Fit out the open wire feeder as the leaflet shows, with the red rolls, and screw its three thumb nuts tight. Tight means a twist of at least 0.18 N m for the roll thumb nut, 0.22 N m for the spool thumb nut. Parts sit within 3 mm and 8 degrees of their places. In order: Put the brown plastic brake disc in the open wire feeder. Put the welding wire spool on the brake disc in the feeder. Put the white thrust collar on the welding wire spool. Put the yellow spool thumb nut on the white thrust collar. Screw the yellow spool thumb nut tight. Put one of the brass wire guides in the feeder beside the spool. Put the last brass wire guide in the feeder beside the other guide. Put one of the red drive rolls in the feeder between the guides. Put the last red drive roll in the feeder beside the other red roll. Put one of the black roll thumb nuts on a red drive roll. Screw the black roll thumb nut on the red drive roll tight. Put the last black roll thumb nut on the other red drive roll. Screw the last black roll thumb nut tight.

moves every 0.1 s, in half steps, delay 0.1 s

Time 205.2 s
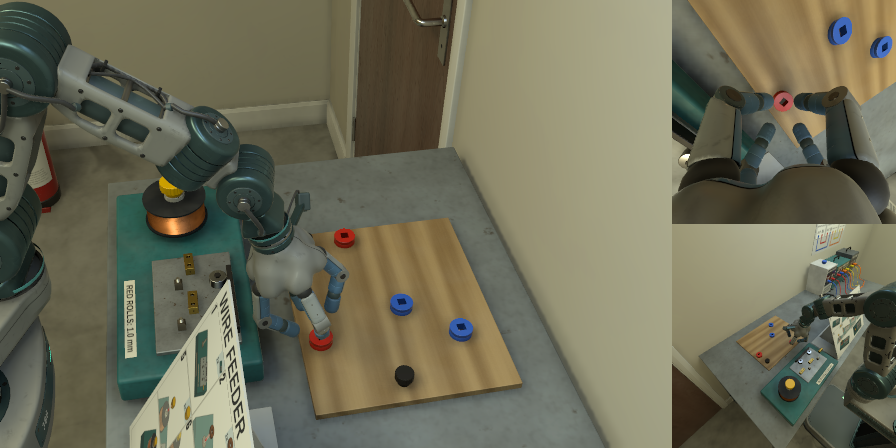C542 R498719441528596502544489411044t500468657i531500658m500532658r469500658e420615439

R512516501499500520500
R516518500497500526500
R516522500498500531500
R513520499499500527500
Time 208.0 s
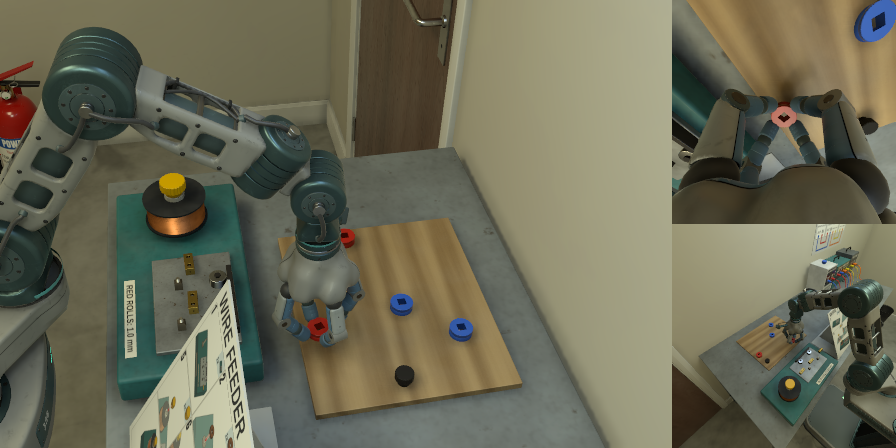C542 R499721442504600501544499410030t500475657i525500657m500524657r476500657e432618439

R428450522503512480500
R425460523503512482500
R423470523503512490500
R419476524504512501500
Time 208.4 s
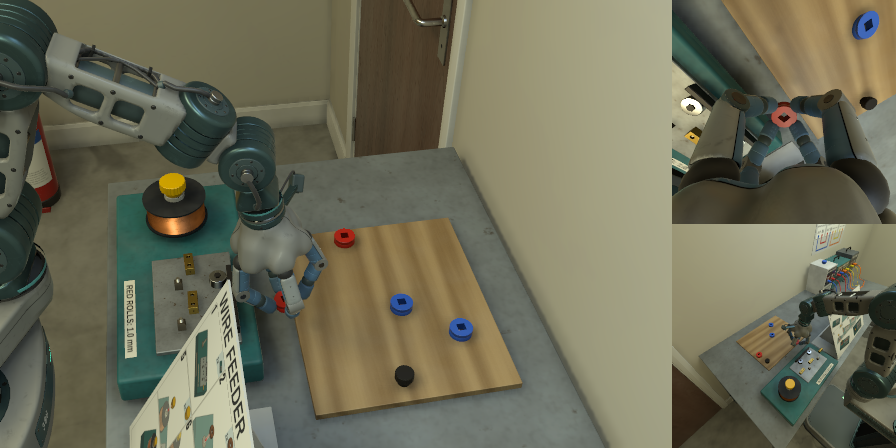C542 R484712447518598502536496407030t500475657i525500657m500524657r476500657e408611441

R412480526504514509500
R410484527503514513500
R412490526500512515500
R421494524497512518500
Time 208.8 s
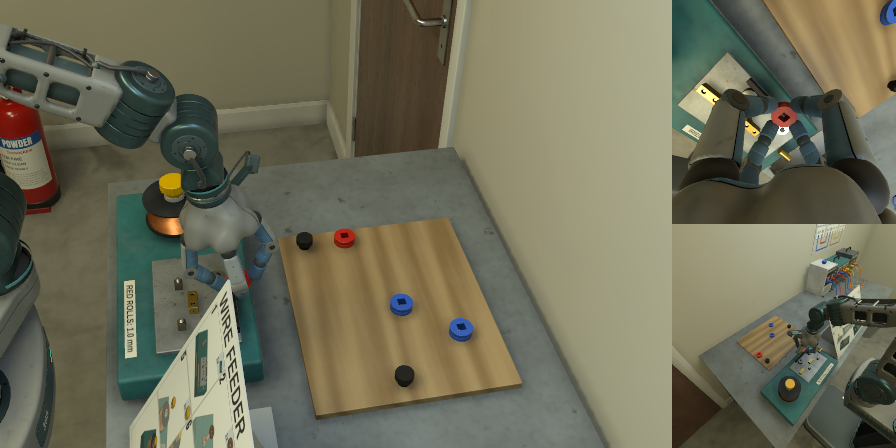C542 R466708452513599503527500404030t500475657i525500657m500524657r476500657e392610442

R430502522497510518500
R436510522497510518500
R448516517498506514500
R468518510
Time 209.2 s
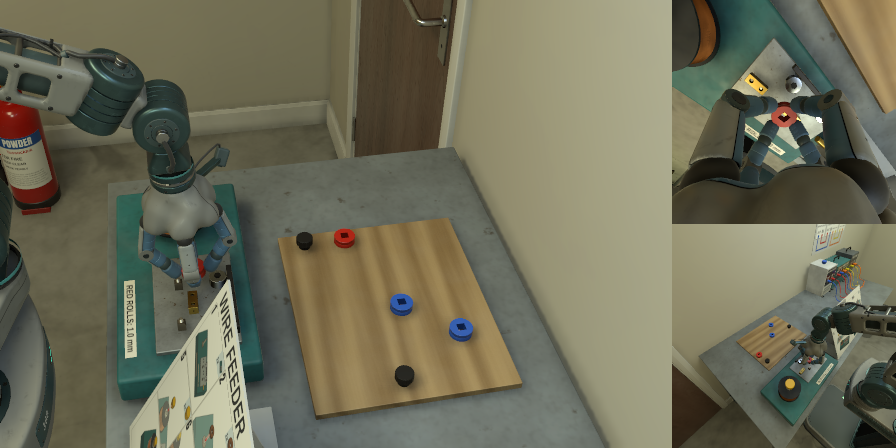C542 R451709457502600501520500402030t500475657i525500657m500524657r476500657e388610442

R484514504
hold
hold
hold
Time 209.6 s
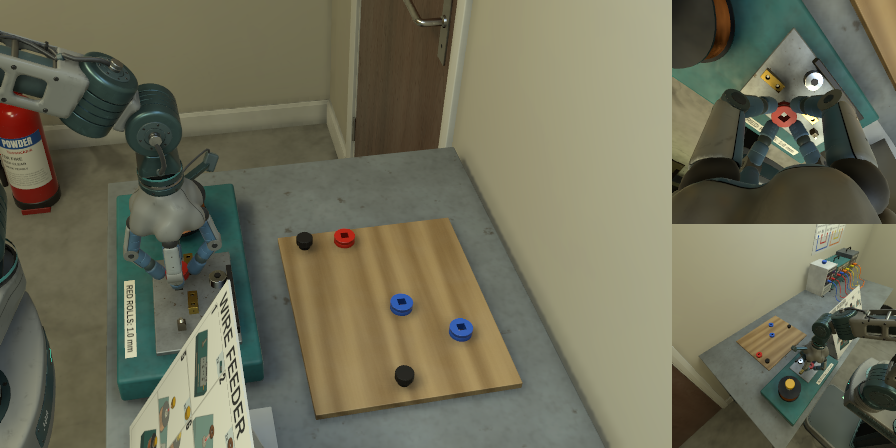C542 R448711458500600501520501402030t500475657i525500657m500524657r476500657e387610442

hold
R500500500
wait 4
R500500500
R500504500
R498508499
R498512499
R500514500
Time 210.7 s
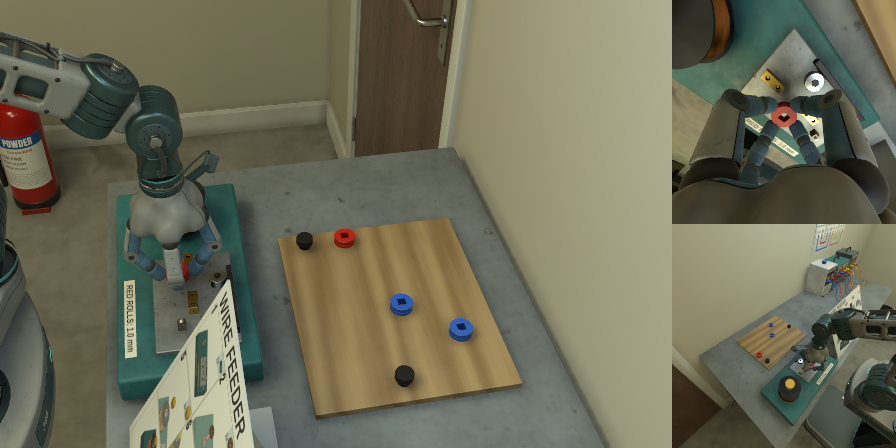C542 R448712458500600501520501402030t500475657i525500657m500524657r476500657e388610442

R500516500500502500500
R501516498
R501514498
R500514500
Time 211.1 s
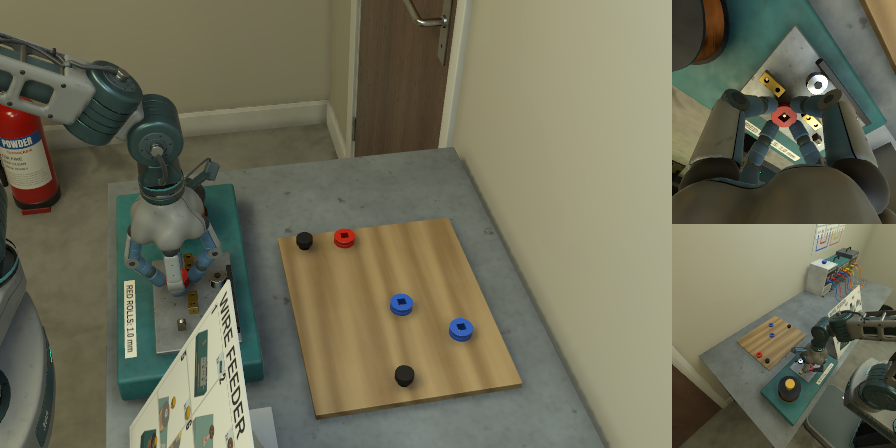C542 R448716458500600501519501402030t500475657i525500657m500524657r476500657e390610443

R500512500
R500508500
hold
hold
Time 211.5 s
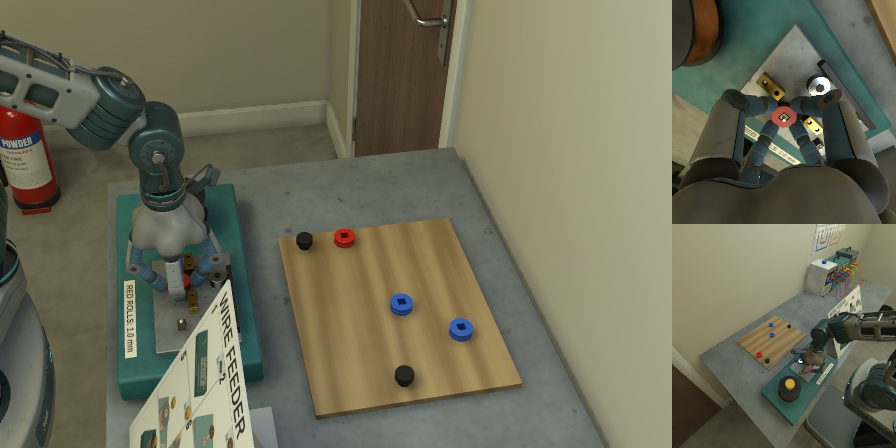C542 R448718458500600501519501402030t500475657i525500657m500524657r476500657e391610443

Rt500504499i492500497m500492497r508500497
R500500500t500499500i499500500m500499500r499500500
Rt500498500i502500500m500502500r498500500
Rt500497500i503500500m500503500r497500500
hold
Rm500502500
Rt500500499m500502500r498500500
Rt500501500
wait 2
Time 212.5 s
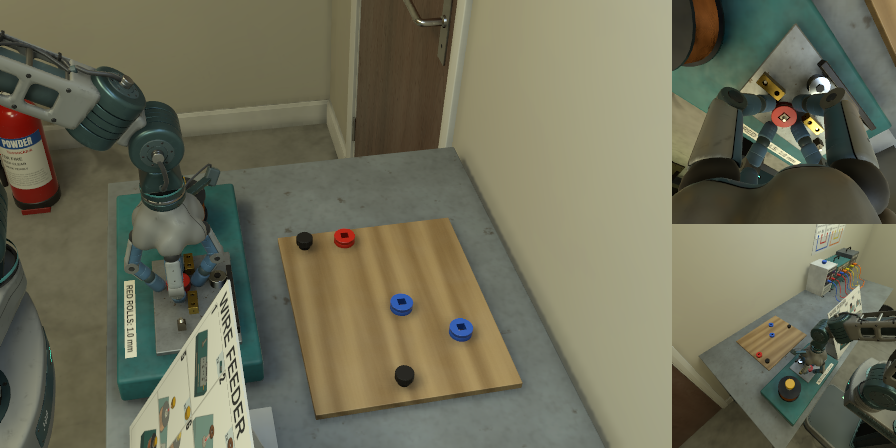C542 R448718458500600501519501402036t500472657i528500657m500528657r472500657e391610443

R500488500m500501500
R502474501
R514462508501500496500t500499500i501500500m500502500r498500500
R529458516502500492500m500501500
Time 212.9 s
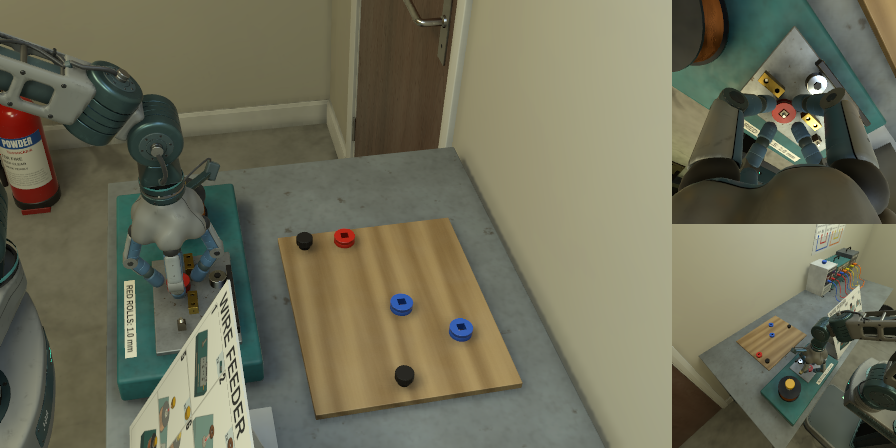C542 R449713458501600501519501402037t500473657i528500657m500529657r472500657e389610442

R543466526504500486500t500498500r499500500
R552478531506500479500t500497500i503500500m500502500r498500500
R555490534510500472500
R553496533513500466500t500498500i502500500
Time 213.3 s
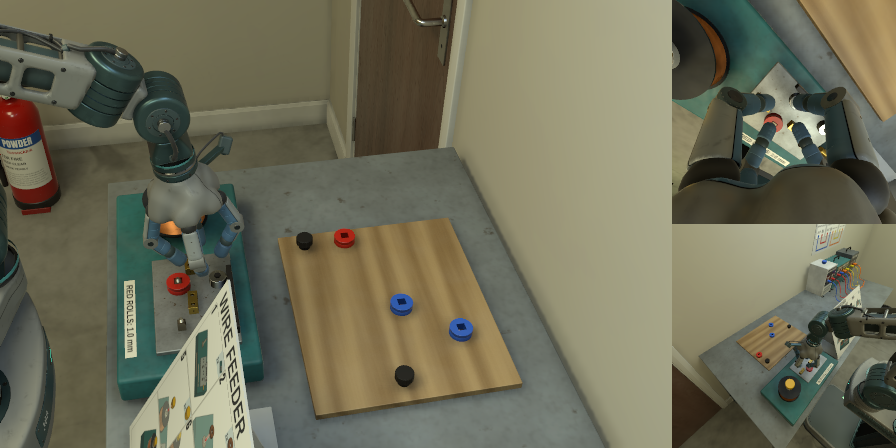C542 R459708465515599505519502402042t500470657i531500658m500530657r470500657e389610442

R548502529514500464500
R544504528514500464500
R539504525512500470500
R534504521513500475500
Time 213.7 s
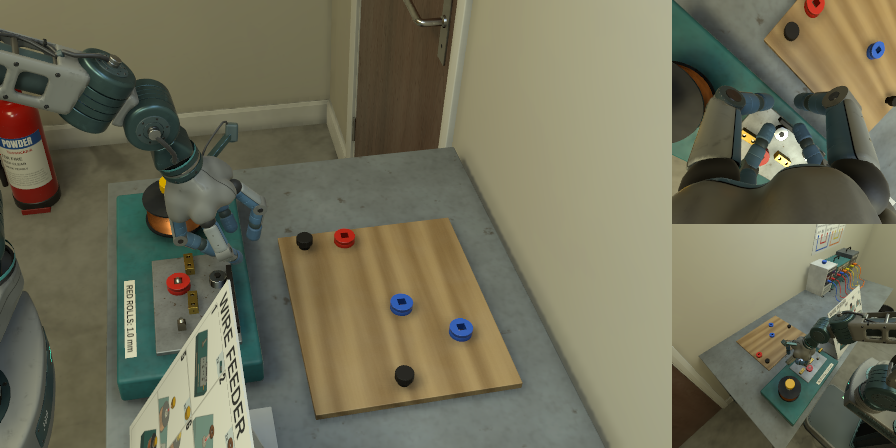C542 R469708471537592514520506402043t500469657i531500658m500531657r469500657e387610442

R536506522512500480500
R541508524508500486500e527506516
R550510528507500489500
R551512532506500491500
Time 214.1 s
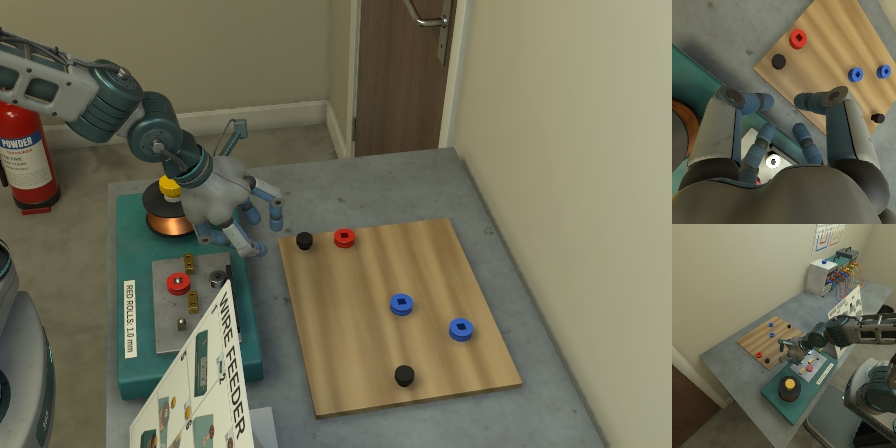C542 R478710476547586520521511403043t500469657i531500658m500531657r469500657e393611445

R559512535508500492500
R559514535508498492500
R553514533
R546512529504500499500
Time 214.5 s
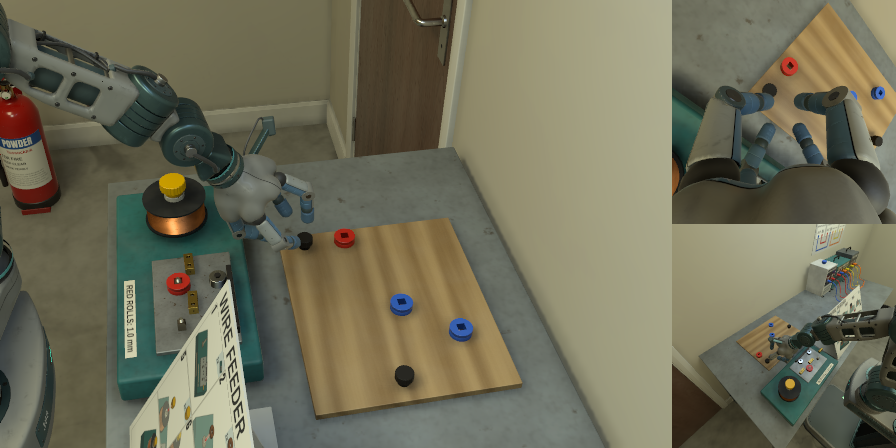C542 R490712484551583524522514403043t500469657i531500658m500531657r469500657e405613449

R545510527500500508500
R545510525495500517500
R549512528491500527500
R550512530490498530500
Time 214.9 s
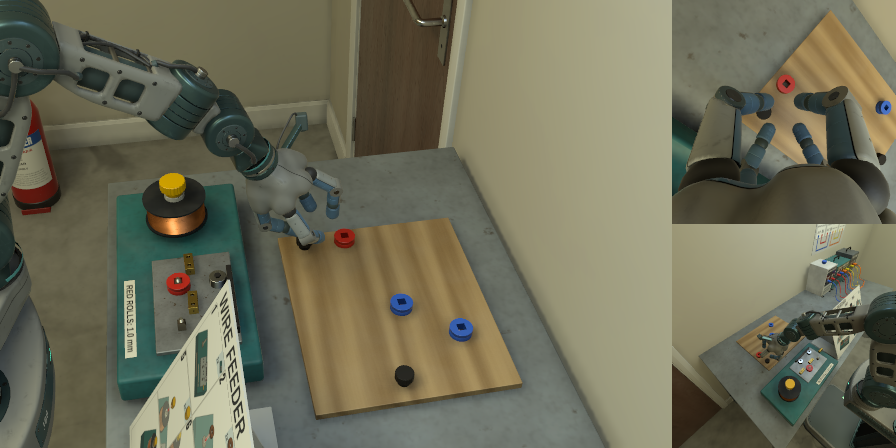C542 R499715489541589521520513403043t500469657i531500658m500531657r469500657e417617453

R547512527491498527500
R539512523493500519500
R530510518495500511500
R523506514
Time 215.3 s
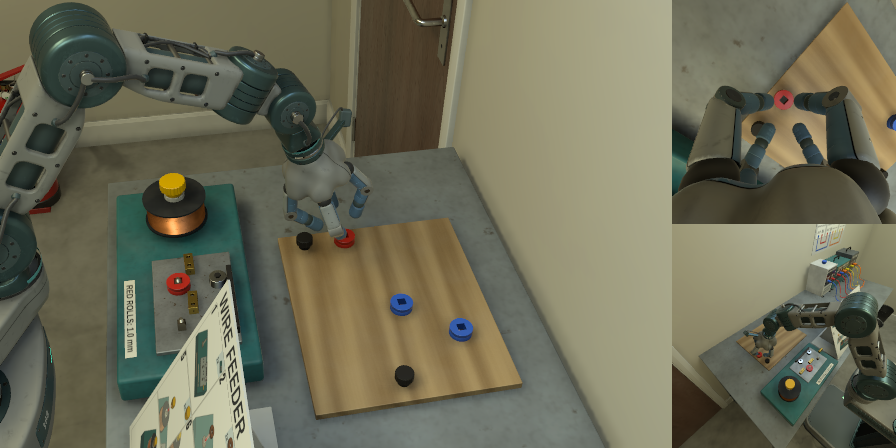C542 R507718494527595515519510402043t500469657i531500658m500531657r469500657e432624457

R512504508
R504500501
hold
hold
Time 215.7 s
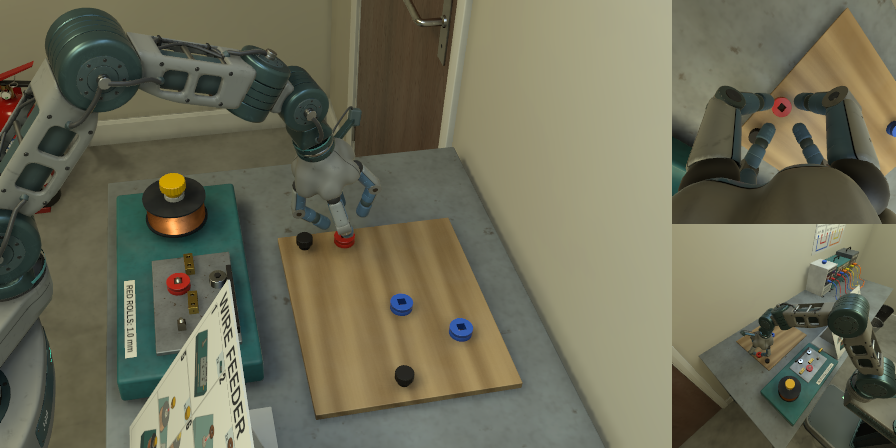C542 R509718495527595515519510402043t500469657i531500658m500531657r469500657e433625457

R500500500
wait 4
R502504501499500502500
R502508501496500507500
R504512501492500512500
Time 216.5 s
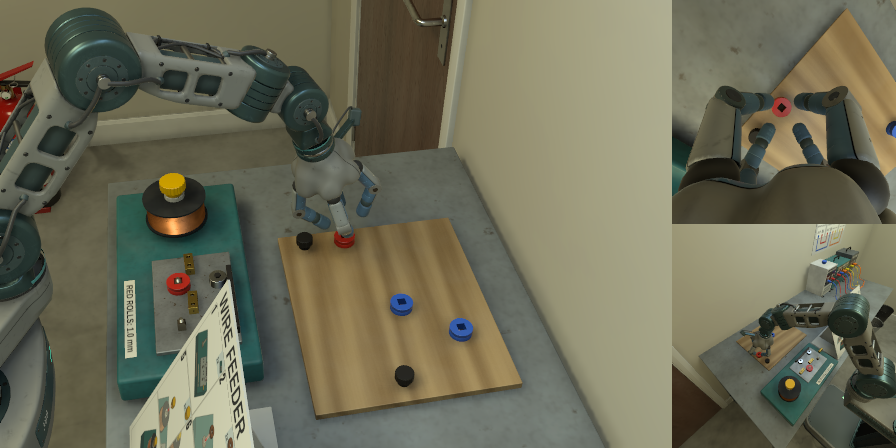C542 R509718496526596515519510402043t500469657i531500658m500531657r469500657e435626458

R505516503489500518500
R507520504487500524500
R507524504487500525500
R508520502487500524500
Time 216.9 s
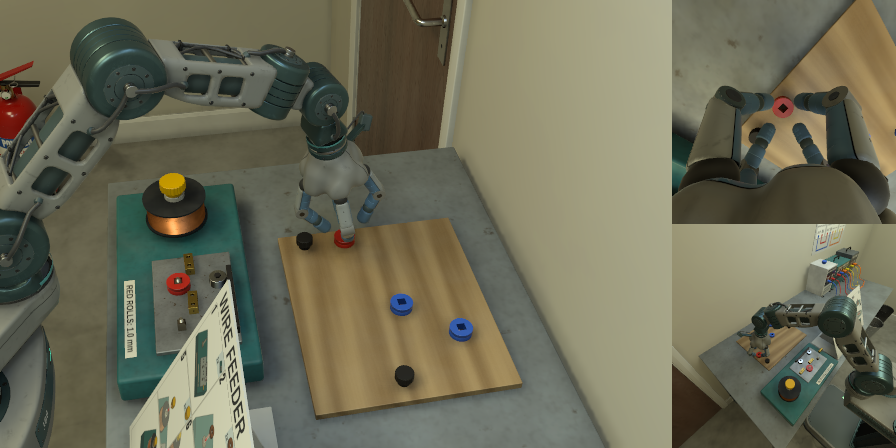C542 R510722496512599507518504402043t500469657i531500658m500531657r469500657e444632461

R504516501491500518500
R502518501495500511500
R500522500497500505500t500504500i495500500m500495500r505500500
R500520500
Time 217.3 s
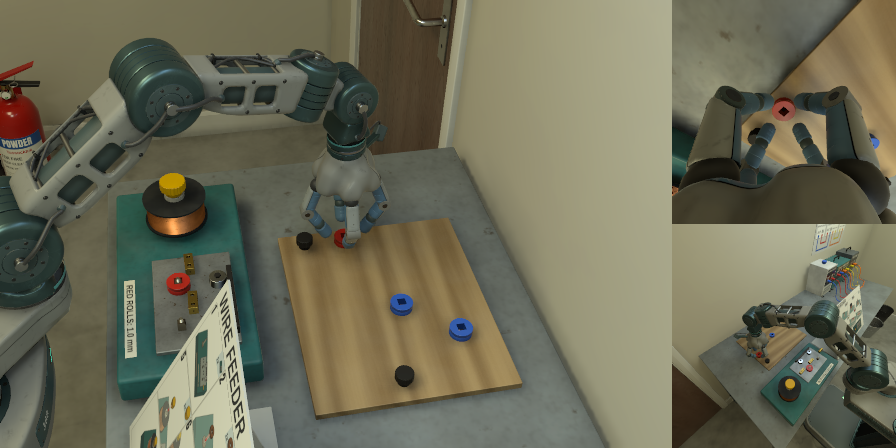C542 R510726496500600500518500402043t500469657i531500658m500531657r469500657e451639463

R500518500t500504500i495500500m500495500r505500500
Rt500504500i495500500m500495500r505500500
Rt500504500i495500500m500495500r505500500
R500500500t500504500i495500500m500498500r501500500
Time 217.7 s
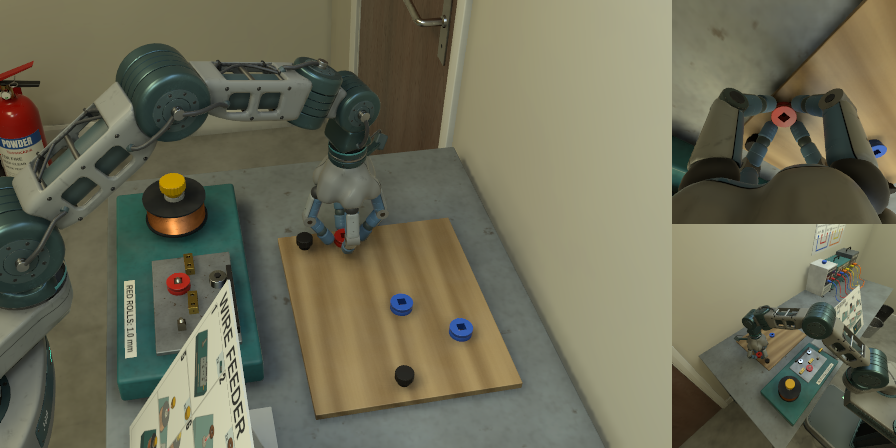C542 R510729496500600500518500402032t500474658i526500658m500526658r474500658e451639463

Rt500502499i494500498m500495498r506500498
Rt500506497i489500495m500489495r511500495
Ri489500494r512500494
Rr511500495
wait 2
R500486500
R499474498
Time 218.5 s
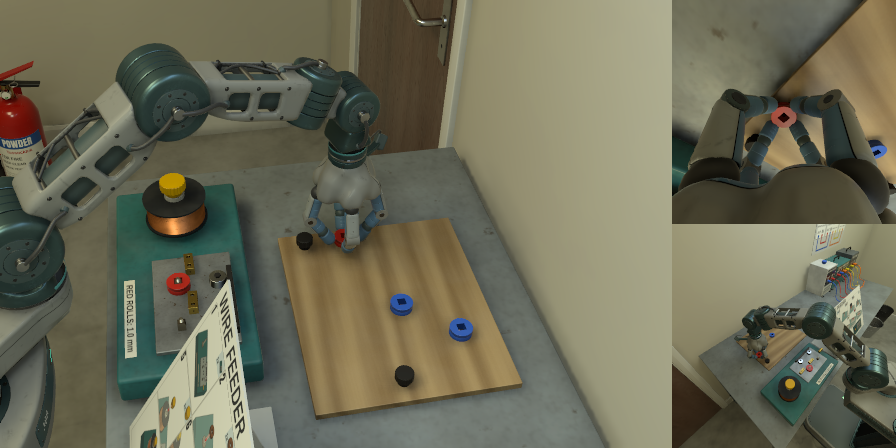C542 R510729496500600500518500402030t500475657i525500657m500524657r475500657e451639463

R492462492503500497500
R482456483506500491500
R472456474509500482500t500506497i488500495m500488495r512500495
R464462465513500475500t500507497i487500494m500487494r514500494
